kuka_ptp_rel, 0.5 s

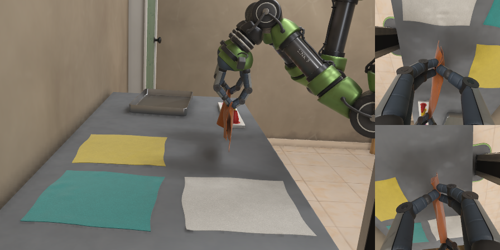R joints -23 -2 134 -17 -95 -160, 431 -107 179, 0 0 -100, -100 7 0, 0, tips 0 -5 142, 12 7 144, -12 8 144. L joints -26 -1 133 -18 -95 -159, 434 87 180, 0 0 -100, 100 4 0, 0, tips 0 6 142, 12 -7 144, -12 -8 144. Torso joints 675. Base. Camera 502 1070 397, 5 -96 -28, -100 -6 5

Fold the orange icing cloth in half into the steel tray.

R: PTP_REL {A1 2.92, A2 6.01, A3 -6.91, A4 1.87, A5 2.80, A6 -2.17}
L: PTP_REL {A1 3.36, A2 5.90, A3 -6.91, A4 1.87, A5 2.58, A6 -2.09}
